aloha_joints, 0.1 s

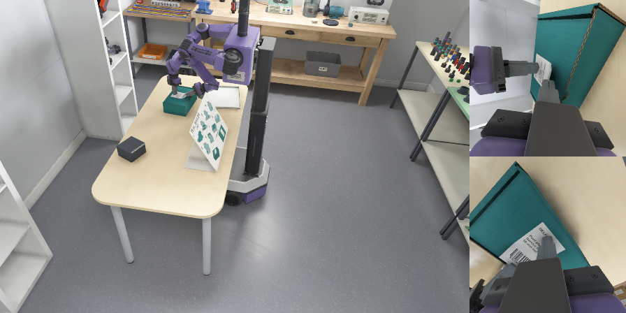R joints 87 5 65 75 -65 -76 31, 490 30 97, 0 0 -100, 87 -49 0, 0. L joints 99 -14 32 119 -7 109 -145, 395 35 104, 87 -2 -49, -49 2 -87, 0. Torso joints 799. Base. Camera -245 1954 1315, 11 -74 -66, -98 -19 6
[1.721, -0.244, 0.554, 2.084, -0.120, 1.906, -2.537, 0.00, 1.522, 0.085, 1.128, 1.312, -1.126, -1.328, 0.534, 0.00, 0.799, 0.000, 0.000, 0.000]

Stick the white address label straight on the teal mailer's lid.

[1.730, -0.239, 0.564, 2.097, -0.110, 1.904, -2.543, 0.13, 1.513, 0.081, 1.127, 1.300, -1.127, -1.326, 0.526, 0.00, 0.798, 0.000, 0.000, 0.000]
